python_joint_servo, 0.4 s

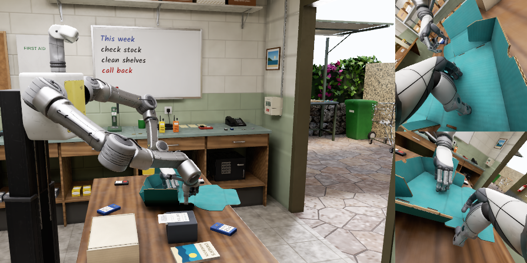R joints 54 33 -72 81 101 -37 -40, 614 -8 49, -11 21 -97, 20 96 18, 27, tips 15 20 122, 17 78 124, 7 47 80, -11 44 71. L joints 56 58 -110 104 -10 -15 74, 501 176 17, 6 2 -100, -49 87 -1, 82, tips 10 0 134, 24 -99 135, 6 -97 135, -11 -100 132. Torso joints 866. Base. Camera 690 -1428 619, -2 98 -17, 100 2 0
right.servo_j([0.939, 0.577, -1.252, 1.405, 1.761, -0.652, -0.706])
right.gripper.move(0.027)
right.move_thumb(0.015, 0.020, 0.122)
right.move_index(0.017, 0.078, 0.124)
right.move_middle(0.007, 0.047, 0.080)
right.move_ring(-0.011, 0.044, 0.071)
left.servo_j([0.976, 1.016, -1.924, 1.820, -0.171, -0.256, 1.283])
left.gripper.move(0.082)
left.move_thumb(0.010, 0.000, 0.134)
left.move_index(0.024, -0.099, 0.135)
left.move_middle(0.006, -0.097, 0.135)
left.move_ring(-0.011, -0.100, 0.132)
torso.move(0.866)
base.move(0.000, 0.000, 0.000)

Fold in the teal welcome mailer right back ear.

right.servo_j([0.956, 0.574, -1.252, 1.422, 1.753, -0.651, -0.670])
right.gripper.move(0.013)
right.move_thumb(0.017, 0.033, 0.120)
right.move_index(0.017, 0.079, 0.124)
right.move_ring(-0.011, 0.043, 0.071)
left.servo_j([0.942, 1.001, -1.907, 1.785, -0.182, -0.242, 1.280])
left.gripper.move(0.066)
left.move_thumb(0.010, -0.005, 0.134)
left.move_index(0.024, -0.097, 0.135)
left.move_middle(0.006, -0.098, 0.135)
torso.move(0.864)
